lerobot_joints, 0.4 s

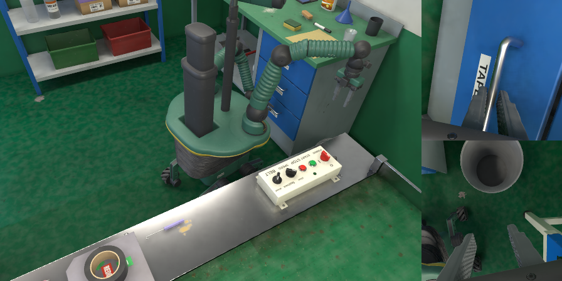R joints 14 6 -35 78 4 96 -49, 318 -461 641, 0 0 -100, 0 -100 0, 49. L joints 23 82 34 115 5 -57 45, 552 93 106, 73 -12 -67, 66 -11 74, 17. Torso joints 257. Base. Camera -901 -990 1567, 45 53 -72, 78 -62 3
{"right_j1.pos": 14.1, "right_j2.pos": 6.2, "right_j3.pos": -35.4, "right_j4.pos": 78.5, "right_j5.pos": 3.5, "right_j6.pos": 96.4, "right_j7.pos": -49.0, "right_grip.pos": 44, "left_j1.pos": 23.0, "left_j2.pos": 82.4, "left_j3.pos": 33.5, "left_j4.pos": 114.6, "left_j5.pos": 5.4, "left_j6.pos": -56.9, "left_j7.pos": 45.1, "left_grip.pos": 16, "t1.pos": 256.9, "forward.pos": 0.0, "left.pos": 0.0, "turn_left.pos": 0.0}

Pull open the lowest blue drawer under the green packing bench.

{"right_j1.pos": 14.1, "right_j2.pos": 6.2, "right_j3.pos": -35.4, "right_j4.pos": 78.4, "right_j5.pos": 3.6, "right_j6.pos": 96.4, "right_j7.pos": -49.0, "right_grip.pos": 44, "left_j1.pos": 22.9, "left_j2.pos": 82.5, "left_j3.pos": 33.5, "left_j4.pos": 114.4, "left_j5.pos": 5.5, "left_j6.pos": -56.9, "left_j7.pos": 45.1, "left_grip.pos": 0, "t1.pos": 256.9, "forward.pos": 0.0, "left.pos": 0.0, "turn_left.pos": 0.0}
